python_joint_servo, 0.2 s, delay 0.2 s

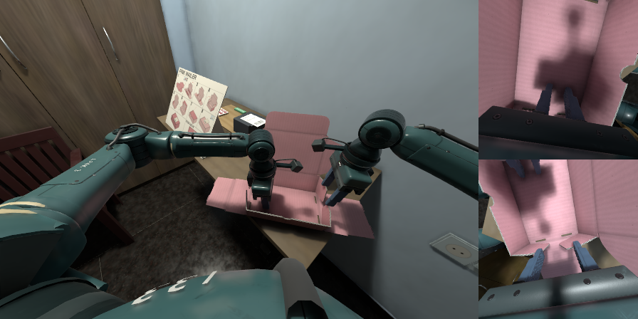R joints 77 41 -72 106 84 -96 -30, 447 -141 79, 3 10 -99, 100 7 4, 57. L joints 77 26 -85 104 81 -82 -12, 415 22 16, 0 -18 -98, -100 -2 0, 24. Torso joints 368. Base. Camera 108 24 439, 73 21 -65, 28 -96 0
right.servo_j([1.338, 0.708, -1.255, 1.854, 1.463, -1.669, -0.531])
right.gripper.move(0.057)
left.servo_j([1.347, 0.456, -1.492, 1.815, 1.410, -1.424, -0.205])
left.gripper.move(0.024)
torso.move(0.368)
base.move(0.000, 0.000, 0.000)

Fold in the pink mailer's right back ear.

right.servo_j([1.318, 0.708, -1.268, 1.858, 1.440, -1.650, -0.529])
right.gripper.move(0.036)
left.servo_j([1.331, 0.454, -1.503, 1.803, 1.401, -1.409, -0.213])
torso.move(0.366)
